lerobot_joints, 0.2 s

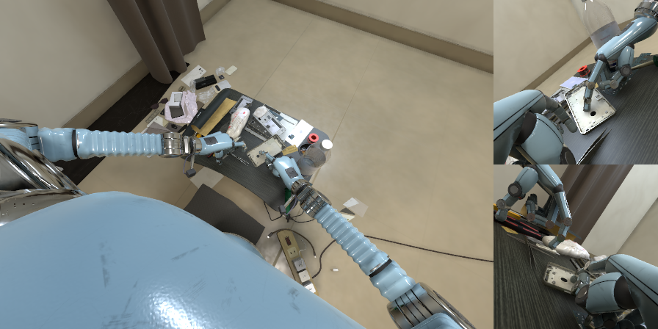R joints 49 39 -61 89 -2 -8 44, 534 64 272, 4 24 -97, 60 77 21, 0, tips 34 119 86, 32 166 127, 6 63 69, -9 58 62, -21 58 56. L joints 11 67 -27 111 19 -8 36, 480 224 314, -4 -12 -99, -87 49 -2, 51, tips 16 -39 128, 16 -144 127, 7 -69 81, -10 -63 71, -21 -60 63. Torso joints 14. Camera 276 29 925, 31 19 -93, 52 -86 0
{"right_j1.pos": 49.1, "right_j2.pos": 38.7, "right_j3.pos": -60.9, "right_j4.pos": 89.3, "right_j5.pos": -1.9, "right_j6.pos": -8.0, "right_j7.pos": 44.4, "right_grip.pos": 0, "right_thumb_x.pos": 34.2, "right_thumb_y.pos": 119.3, "right_thumb_z.pos": 85.6, "right_index_x.pos": 31.6, "right_index_y.pos": 166.2, "right_index_z.pos": 127.2, "right_middle_x.pos": 5.9, "right_middle_y.pos": 62.7, "right_middle_z.pos": 68.7, "right_ring_x.pos": -9.2, "right_ring_y.pos": 58.0, "right_ring_z.pos": 62.3, "right_little_x.pos": -21.1, "right_little_y.pos": 57.8, "right_little_z.pos": 56.4, "left_j1.pos": 10.6, "left_j2.pos": 67.4, "left_j3.pos": -27.4, "left_j4.pos": 111.0, "left_j5.pos": 19.4, "left_j6.pos": -7.8, "left_j7.pos": 35.7, "left_grip.pos": 48, "left_thumb_x.pos": 16.5, "left_thumb_y.pos": -38.5, "left_thumb_z.pos": 128.2, "left_index_x.pos": 16.2, "left_index_y.pos": -143.9, "left_index_z.pos": 127.3, "left_middle_x.pos": 6.9, "left_middle_y.pos": -69.0, "left_middle_z.pos": 81.1, "left_ring_x.pos": -9.7, "left_ring_y.pos": -62.7, "left_ring_z.pos": 71.3, "left_little_x.pos": -20.7, "left_little_y.pos": -60.4, "left_little_z.pos": 62.7, "t1.pos": 14.3}

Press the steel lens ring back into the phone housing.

{"right_j1.pos": 51.2, "right_j2.pos": 39.0, "right_j3.pos": -63.8, "right_j4.pos": 88.8, "right_j5.pos": -0.3, "right_j6.pos": -11.9, "right_j7.pos": 44.9, "right_grip.pos": 0, "right_thumb_x.pos": 34.0, "right_thumb_y.pos": 119.1, "right_thumb_z.pos": 86.2, "right_index_x.pos": 28.4, "right_index_y.pos": 147.8, "right_index_z.pos": 136.5, "right_middle_x.pos": 5.9, "right_middle_y.pos": 62.7, "right_middle_z.pos": 68.5, "right_ring_x.pos": -9.6, "right_ring_y.pos": 57.9, "right_ring_z.pos": 63.2, "right_little_x.pos": -20.4, "right_little_y.pos": 57.9, "right_little_z.pos": 56.0, "left_j1.pos": 11.4, "left_j2.pos": 64.7, "left_j3.pos": -26.2, "left_j4.pos": 111.1, "left_j5.pos": 18.3, "left_j6.pos": -9.6, "left_j7.pos": 35.3, "left_grip.pos": 39, "left_thumb_x.pos": 16.5, "left_thumb_y.pos": -42.6, "left_thumb_z.pos": 127.8, "left_index_x.pos": 16.2, "left_index_y.pos": -131.9, "left_index_z.pos": 127.3, "left_middle_x.pos": 6.6, "left_middle_y.pos": -68.9, "left_middle_z.pos": 80.9, "left_ring_x.pos": -9.1, "left_ring_y.pos": -62.2, "left_ring_z.pos": 70.7, "left_little_x.pos": -19.9, "left_little_y.pos": -59.7, "left_little_z.pos": 61.9, "t1.pos": 13.6}
